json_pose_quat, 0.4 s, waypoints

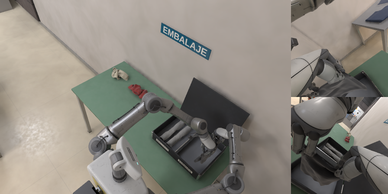R 755 -178 306, 4 0 -100, 1 100 0, 1, tips 17 41 135, 25 56 136, 7 60 135, -11 52 131. L 626 -178 308, 7 0 -100, 1 100 0, 0, tips 17 -39 135, 26 -55 136, 7 -56 136, -11 -51 132. Base. Camera -150 -366 1603, 47 47 -75, 72 -69 2
{"right": {"position": [0.755, -0.178, 0.306], "rotation": [0.018, 0.003, 1.000, 0.002], "gripper": 0.001, "thumb": [0.017, 0.041, 0.135], "index": [0.025, 0.056, 0.136], "middle": [0.007, 0.060, 0.135], "ring": [-0.011, 0.052, 0.131]}, "left": {"position": [0.626, -0.178, 0.308], "rotation": [0.036, 0.004, 0.999, 0.001], "gripper": 0.000, "thumb": [0.017, -0.039, 0.135], "index": [0.026, -0.055, 0.136], "middle": [0.007, -0.056, 0.136], "ring": [-0.011, -0.051, 0.132]}, "base": [0.000, 0.000, 0.000]}

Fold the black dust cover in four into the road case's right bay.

{"right": {"position": [0.755, -0.178, 0.281], "gripper": 0.000, "thumb": [0.020, 0.063, 0.126], "index": [0.022, 0.044, 0.131], "middle": [0.006, 0.053, 0.132], "ring": [-0.011, 0.051, 0.131]}, "left": {"position": [0.626, -0.178, 0.283], "rotation": [0.036, 0.003, 0.999, 0.002], "thumb": [0.019, -0.064, 0.126], "index": [0.022, -0.041, 0.131], "middle": [0.006, -0.048, 0.132], "ring": [-0.011, -0.052, 0.132]}}
